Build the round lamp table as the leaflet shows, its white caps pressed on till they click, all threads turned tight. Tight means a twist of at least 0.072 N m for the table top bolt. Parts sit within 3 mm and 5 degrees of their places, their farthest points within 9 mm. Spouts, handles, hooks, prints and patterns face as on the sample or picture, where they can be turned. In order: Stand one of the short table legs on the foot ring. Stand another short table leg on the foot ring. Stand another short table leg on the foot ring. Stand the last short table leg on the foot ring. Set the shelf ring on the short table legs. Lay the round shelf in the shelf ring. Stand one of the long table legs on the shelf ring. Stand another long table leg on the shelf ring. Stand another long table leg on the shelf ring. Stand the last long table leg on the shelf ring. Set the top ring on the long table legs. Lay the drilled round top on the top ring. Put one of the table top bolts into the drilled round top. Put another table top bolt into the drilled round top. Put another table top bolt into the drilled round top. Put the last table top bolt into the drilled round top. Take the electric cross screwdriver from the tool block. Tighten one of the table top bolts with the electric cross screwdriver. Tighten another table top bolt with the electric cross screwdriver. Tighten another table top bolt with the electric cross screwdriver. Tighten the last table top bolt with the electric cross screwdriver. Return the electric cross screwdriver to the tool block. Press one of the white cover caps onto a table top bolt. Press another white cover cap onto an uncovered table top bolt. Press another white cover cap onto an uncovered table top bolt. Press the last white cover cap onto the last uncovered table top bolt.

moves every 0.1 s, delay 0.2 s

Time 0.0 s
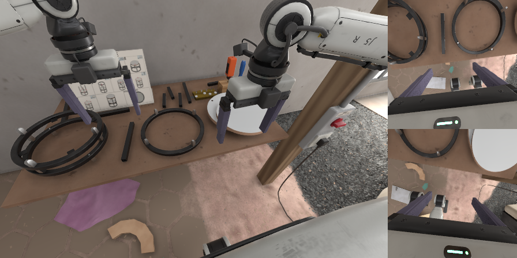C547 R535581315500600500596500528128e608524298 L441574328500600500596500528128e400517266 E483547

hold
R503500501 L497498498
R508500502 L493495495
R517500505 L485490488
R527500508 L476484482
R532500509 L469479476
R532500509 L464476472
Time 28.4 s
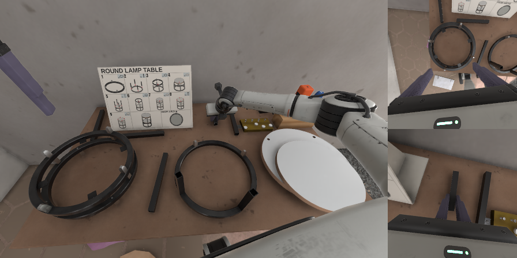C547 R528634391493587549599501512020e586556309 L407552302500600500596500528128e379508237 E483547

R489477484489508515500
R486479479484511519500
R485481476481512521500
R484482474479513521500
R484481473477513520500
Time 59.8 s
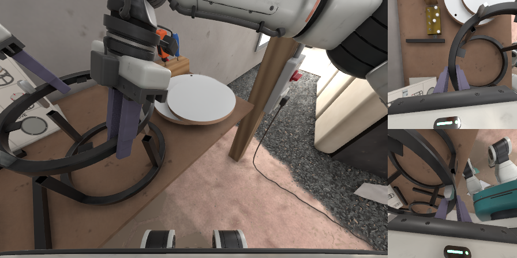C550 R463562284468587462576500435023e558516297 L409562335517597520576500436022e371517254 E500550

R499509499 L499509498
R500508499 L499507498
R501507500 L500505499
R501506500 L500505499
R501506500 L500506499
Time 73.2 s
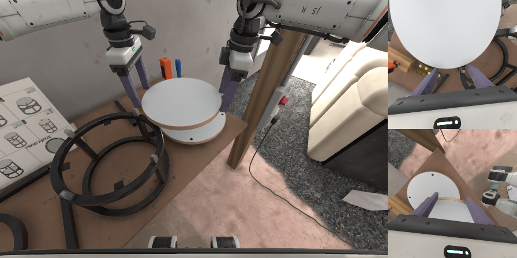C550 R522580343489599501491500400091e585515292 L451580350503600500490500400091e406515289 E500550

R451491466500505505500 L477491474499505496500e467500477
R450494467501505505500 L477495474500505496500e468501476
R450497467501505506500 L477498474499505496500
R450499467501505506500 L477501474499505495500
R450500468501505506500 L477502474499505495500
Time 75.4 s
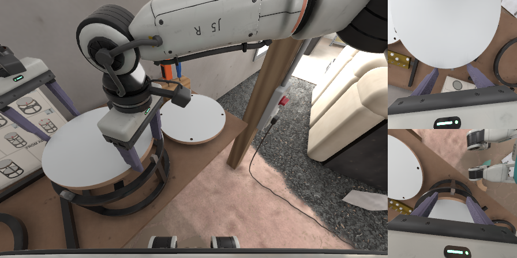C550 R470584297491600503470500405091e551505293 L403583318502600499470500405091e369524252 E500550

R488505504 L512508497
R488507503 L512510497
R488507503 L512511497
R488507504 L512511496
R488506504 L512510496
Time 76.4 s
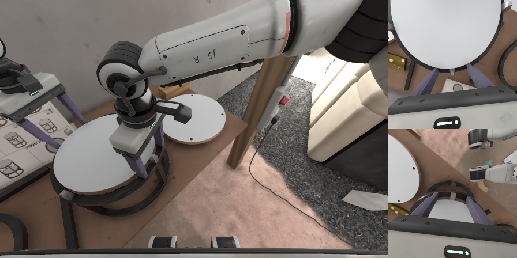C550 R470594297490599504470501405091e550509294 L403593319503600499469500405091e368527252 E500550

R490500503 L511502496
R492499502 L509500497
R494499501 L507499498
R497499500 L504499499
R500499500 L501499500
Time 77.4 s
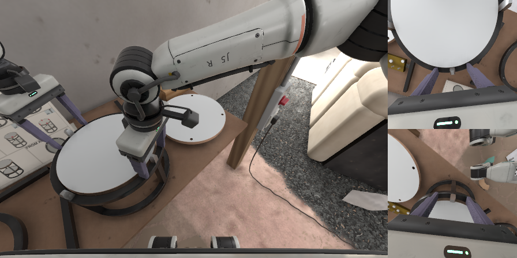C550 R472594297486599505470501405090e554508294 L402594319506600498469500405090e368528252 E500550

hold
R500496500 L500496500
R501492500 L499491501
R504485499 L498484504501501501500
R508480499 L498478510502502502460e503490504
R513472499 L500476521504505503460e508486514
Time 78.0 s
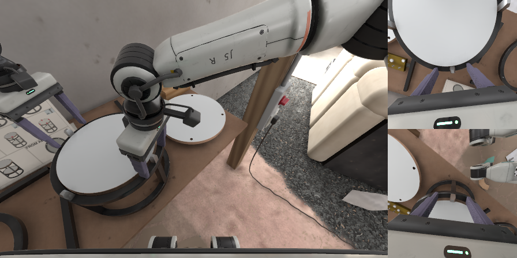C550 R472592297486599505470500405090e555507294 L401592320506600498469500405090e368527252 E500550

R520467499 L503479533505507506460
R527464500 L506489544507510509460
R531463500 L507501551509512510477
R529466500 L507514553509512510500
R525471500 L507524551509511511500e522501529
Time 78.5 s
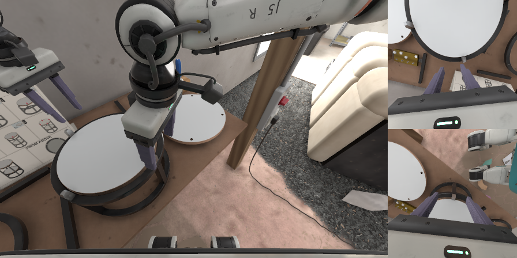C550 R482575296485599505470501405090e569499290 L403583336496600507457505410050e376521265 E500550

R519480500 L507532548509511511500e523505529
R512487500 L506536546508510510500e523511527
R505494500 L506539544507510510500e525515527
L506540543506509510500e528518526
L506540542506509510500e531522526
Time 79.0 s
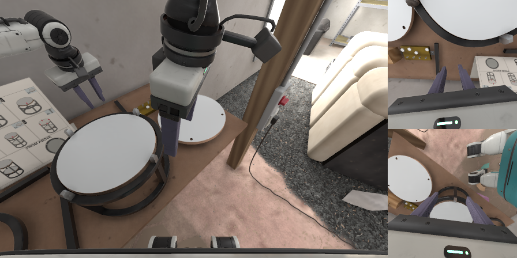C550 R493563296485599505470501405090e578496286 L406597363480595523438506421037e390525281 E500550

L505540540506509510500e532524523
L504536534505507509500e531522519
L503531527504506507500
L502524517503504505500
L500518508
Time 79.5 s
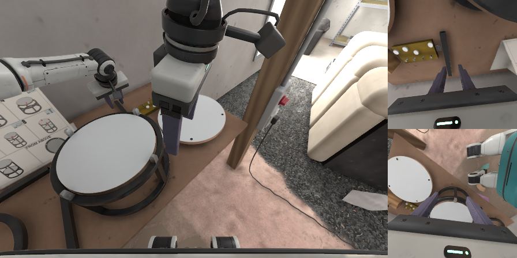C550 R493563296486599505470501405090e578496286 L410617383469589534427501432037e408537293 E500550

L499511504
L499506501501500500500
L500503500
hold
hold
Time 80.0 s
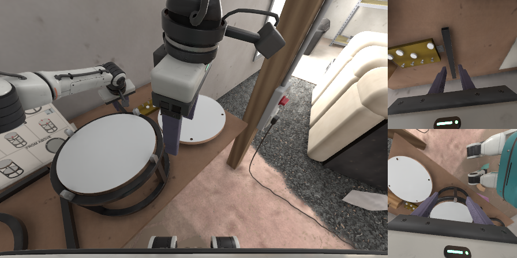C550 R493563296486599505470501405090e578496286 L410624387467587537425500434037e411541294 E500550

hold
hold
L500507501
L499516501
L499522501
L499522502
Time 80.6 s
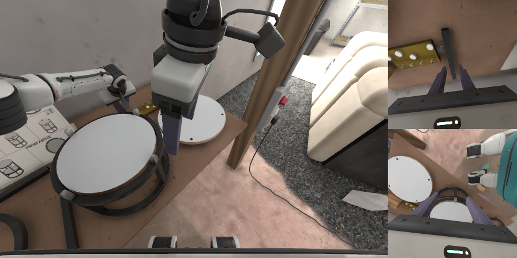C550 R493563296486599505470501405090e578496286 L410628387467587537425500434037e412543294 E500550

L499517502
L500511501500501500463
hold
hold
hold
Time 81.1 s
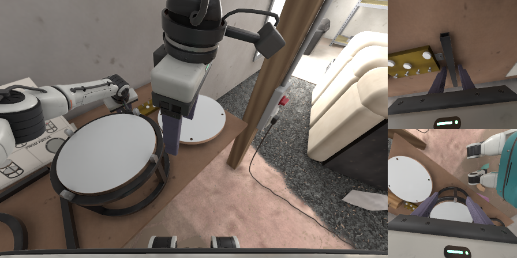C550 R493563296486599505470501405090e578496286 L409636388467587537424500434035e415549295 E500550

L499500500
hold
L499499500
L500496500
L500491500
L501481500
L502472498500499499500
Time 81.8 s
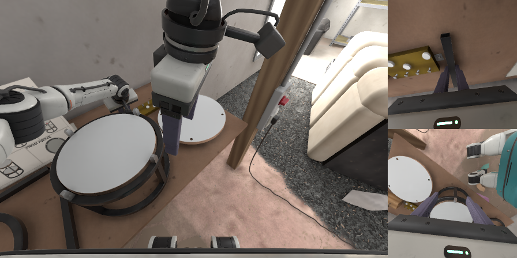C550 R493563296486599505470500405090e578496286 L409635387467587537424500434019e414548294 E500550

L505462494499499497500e483474495
L508457489498499494500e479468492
L511452484498499492500
L514450480497498490500
L517450476496497488500
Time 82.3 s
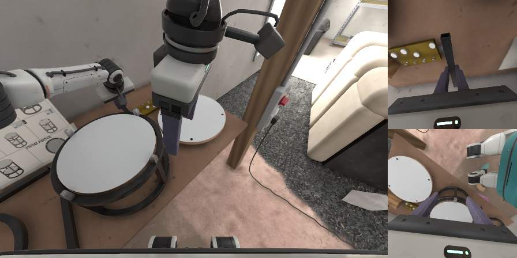C550 R493564296486599505470500405090e578496286 L412617384472589536425503433019e404535291 E500550

L519450474495497487500
L520451472495497487500e483478485
L522453470494497486500e486480486
L524457466493496484500e485483484
L527460462492495482500
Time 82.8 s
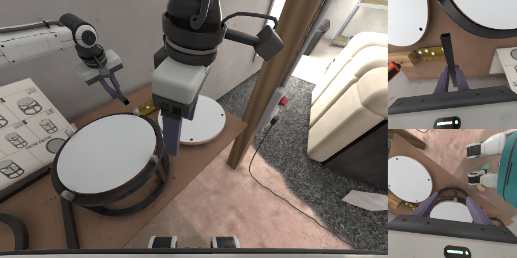C550 R493563296486599505470500405090e578496286 L421590370491596528431514429019e393522283 E500550

L529464458491495481500
L531467456489495480500
L532470454488495479500
L534472452487495478500
L535474451486495478500e484503482
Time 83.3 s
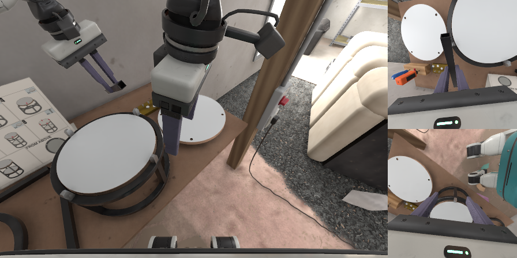C550 R493563296486599505470500405090e578496286 L436570349522597513445523420019e384519274 E500550

L535475451485495478500e486503484
L535475451484496479500e486508484
L536476450483496479500e487510485
L536478450482497479500e487512484
L536479451482497479500e488512484
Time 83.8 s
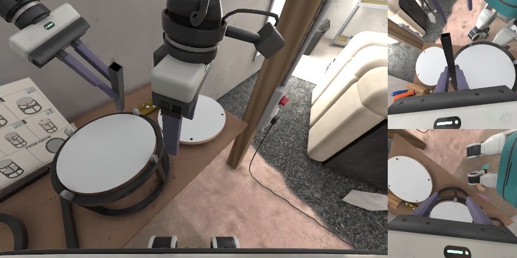C550 R493563296486599505470500405090e578496286 L454557322557582493461519410019e376522265 E500550

L532484456483498481500e489511484
L527488462485499484500
L519495474489499489500
L511501485493499494500
L505504494497500497500
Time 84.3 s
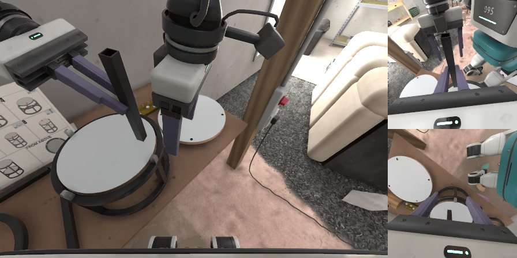C550 R493563296486599505470500405090e578496286 L471548299580554475469503405019e371528257 E500550

L502504498
hold
hold
L500500500
hold
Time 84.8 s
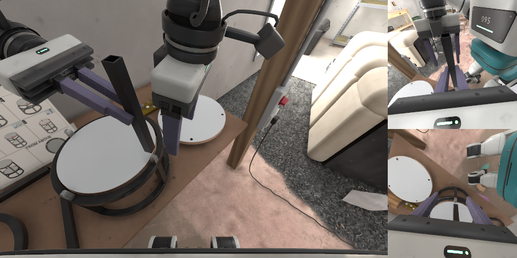C550 R493563296486599505470501405090e578496286 L473550296582550474469500405019e370529257 E500550

hold
L500504500
L500509500499500499500
L500514500
L499516500
L499515500
L500512500
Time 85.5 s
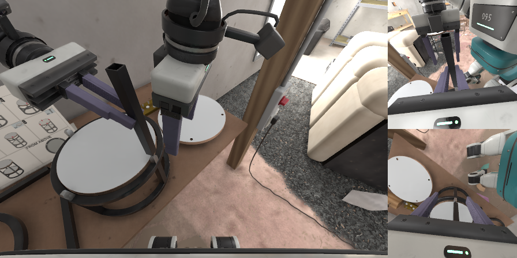C550 R493563296486599505470501405090e578496286 L473555296583549473469500405019e370531256 E500550

L500511500
L500511500
L500511500
L500517500
L501522499
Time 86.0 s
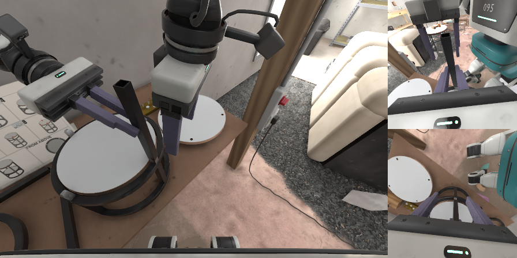C550 R493563296486599505470501405090e578496286 L472560297583549473470500405019e370533256 E500550

L501524499
L502524499
L502524499
L502521499
L501519499
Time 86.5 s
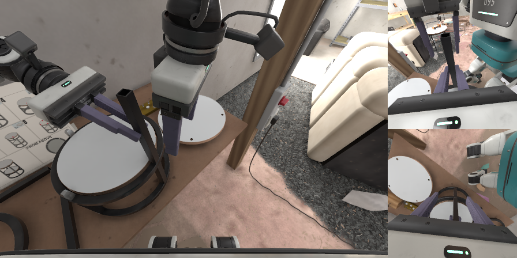C550 R493563296486599505470501405090e578496287 L472565297583548473470500405019e369535256 E500550

L501520499
hold
hold
E509500
E531500
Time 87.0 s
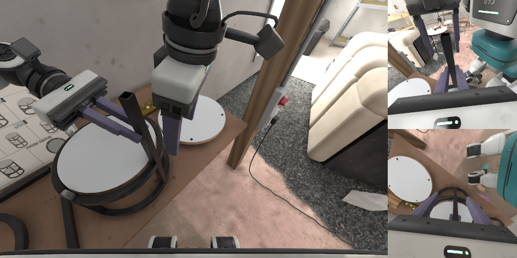C550 R493563296486599505470501405090e577496287 L472565297584547473470500405019e369536256 E500550

E558500
E575500
E569500
hold
hold
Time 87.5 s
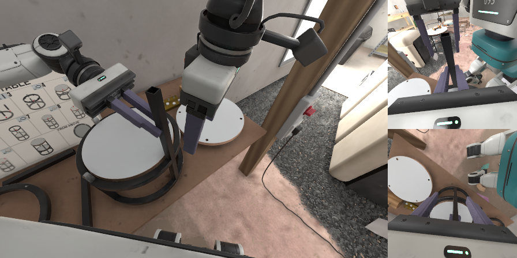C550 R509563296487599509448501414090e589496267 L489565302576547454448500415019e380536286 E514550

hold
hold
hold
hold
hold
Re499500500 L501511499e501496501
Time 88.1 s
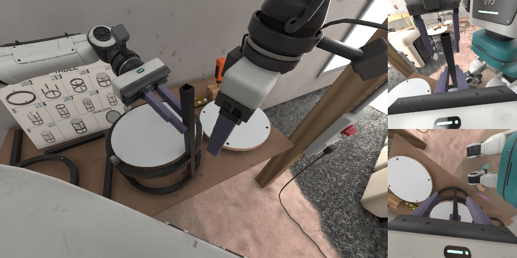C550 R517563295488599510439501421090e593496257 L498565302570547446439500421019e387536299 E520550

L501504499502500503521
L501502499
hold
hold
L499500500
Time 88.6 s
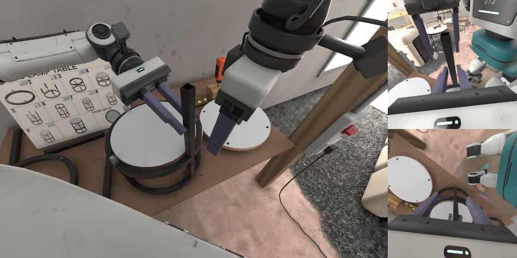C550 R517563294488599510439501421090e593496256 L498565301569549447439500421040e387534298 E520550

L497498502
L494495505
L488490509
L482487513500500502497
L474488517499499506500
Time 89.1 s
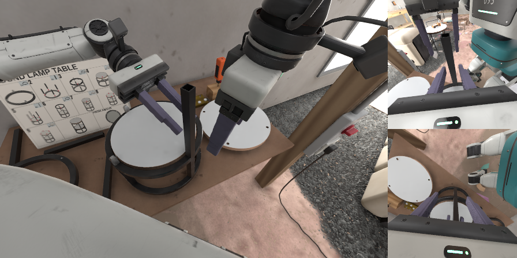C550 R517563294488599510439501421090e593496256 L495563303569549447439500421040e386533297 E520550

L466492519498498511500
L456500520497496518500
L449508522497494524500e498490497
L445515523497492528500e499490498
L443521523498491529500e500492499
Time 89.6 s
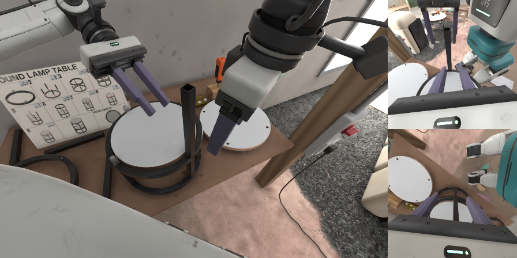C550 R517563294488599510439501421090e593496256 L475561314558564449447482417037e384530295 E520550

L443526522499490529500e500495499
L444528522500490528500
L445531521501490528500
L446534521502489527500
L447536521503489526500
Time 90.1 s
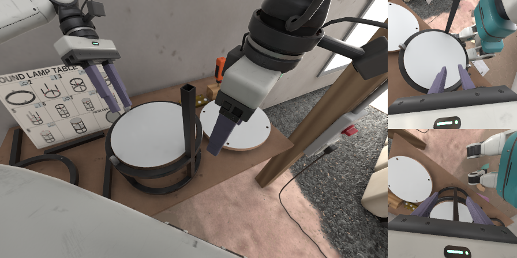C550 R517563294488599510439501421090e593496256 L444574326527585456478461411037e384528295 E520550

L447537520504489526500
L449538519505489525500e500501500
L450539519506489524500
L452540519507490524500
L453541519507490523500
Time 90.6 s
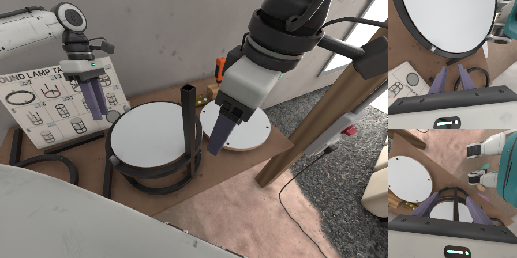C550 R517563294488599510439501421090e593496256 L416593337494593465516466407037e384530295 E520550

L454541519508490522500
L456540518509491522500
L462538515509493519500
L469534511508494515500e506507507
L480527507505497510500e506505506
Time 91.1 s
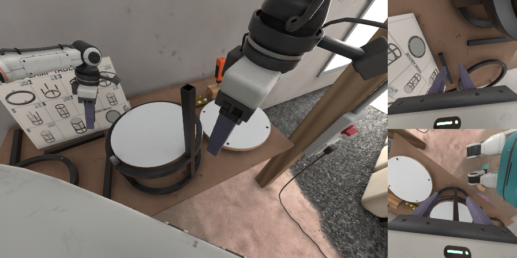C550 R517563294488599510439501421090e593496256 L393614346463589474542491410037e387535298 E520550

L490520504503499505500e505503506
L496513501e502504501
L499507501
hold
hold
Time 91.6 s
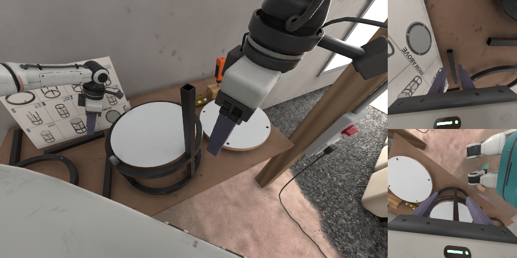C550 R517563294488599510439501421090e593496256 L387624348456586477545499411037e389537300 E520550

hold
hold
hold
L499505499
L499510499
L499516499
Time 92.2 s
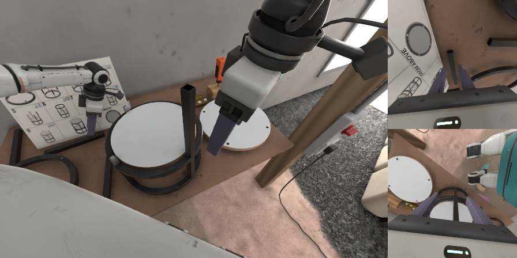C550 R517563294488599510439501421090e593496256 L387625348456587477545499411037e389537300 E520550

L499520499
L498519499
L498515499
L499510499
L500506500501499500463
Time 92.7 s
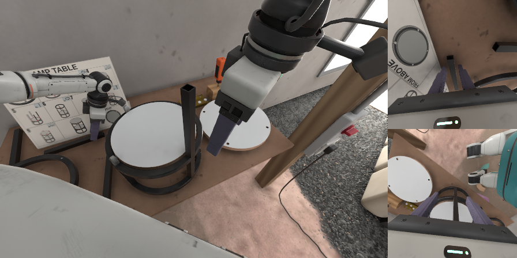C550 R517563294488599510439501421090e593496256 L386634348456587477545499411037e391541302 E520550

hold
L500500500500500500500
hold
hold
hold
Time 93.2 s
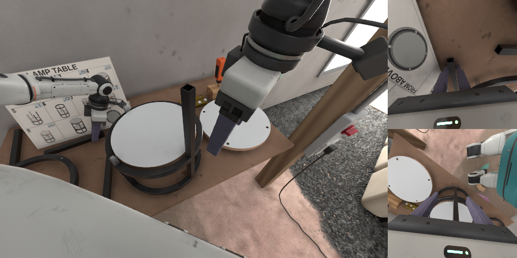C550 R517563294488599510439501421090e593496256 L386636348456587477546500411019e391541302 E520550

L500499500
L500496500
L500491500
L500482500
L501474500
L504466500502500499500
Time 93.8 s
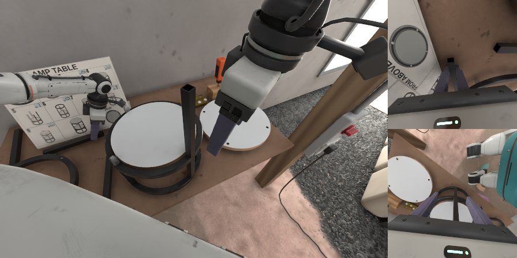C550 R517563294488599510439500421090e593496256 L386632348456587477546500411019e390540301 E520550

L507461500505499497500
L514456501510498493500
L520454501514496489500
L526452500517495486500
L529451501519495484500
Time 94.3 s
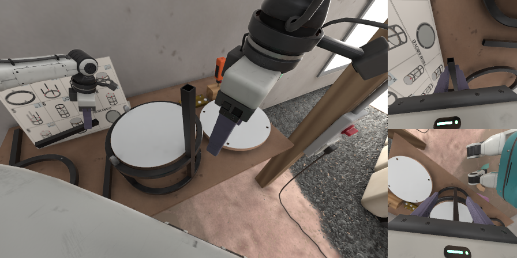C550 R517563294488599509439500421090e593496256 L392610348466594490549508413019e379534289 E520550

L531451501519495483500
L531450501518495482500
L531449501518495482500
L531449501518496481500
L531448501517496480500e494510479
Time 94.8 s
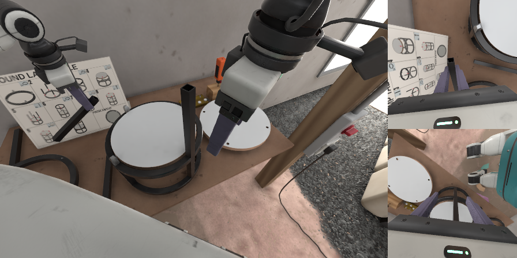C550 R517563294488599509439500421090e593496256 L408583348498597524562520424019e369535271 E520550

L531447501516496479500e496512483
L531446501516496479500e497512486
L531446500515497478500
L531446500514498478500
L529447500514498478500
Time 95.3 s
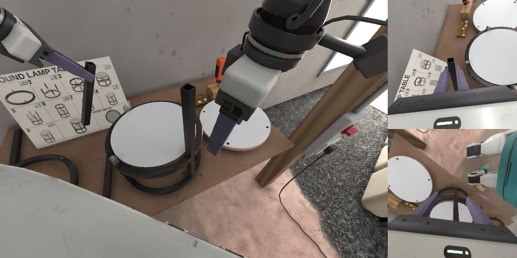C550 R517563294488599510439500421090e593496256 L425554349531579553575514435019e366541262 E520550

L526453499512498480500
L521463499510499483500
L514478499507500488500
L508491499504500493500
L504500500
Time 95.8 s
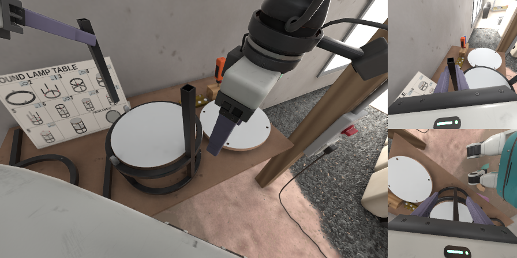C550 R517563294488599510439500421090e593496256 L438532348552553567579501439019e366544258 E520550

L501503500
hold
L499501500501500500500
hold
L500500500
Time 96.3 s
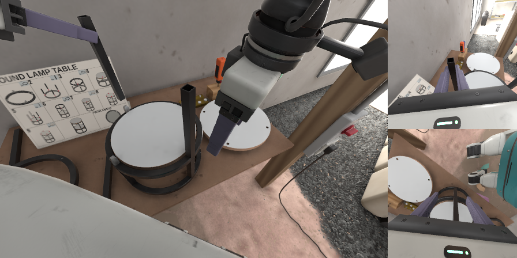C550 R517563294488599510439501421090e593496256 L439533348553550568579500439019e366545256 E520550

hold
hold
L500504499e501504500
L500509499e500508496
L500514499
L500517499
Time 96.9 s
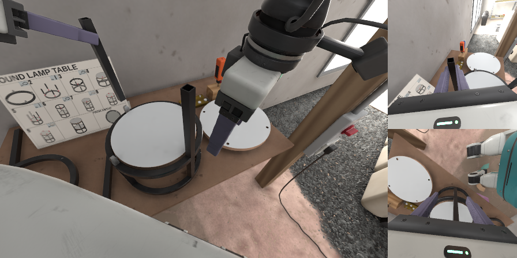C550 R517563294488599510439501421090e593496256 L439535348553550568579500439019e366547255 E520550

L501515499
L500512500
L500511500
L500510500
L500511500
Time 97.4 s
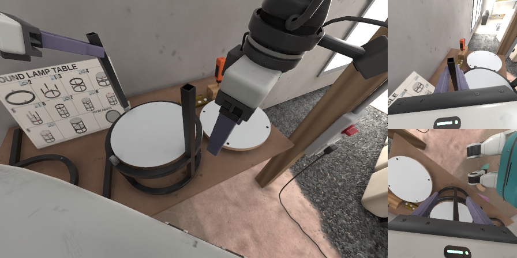C550 R517563294488599510439501421090e593496256 L439542348553550568579500439019e366549251 E520550

L500516500499500500500
L500521501
L500523501
L501523501
L501523501e501505495
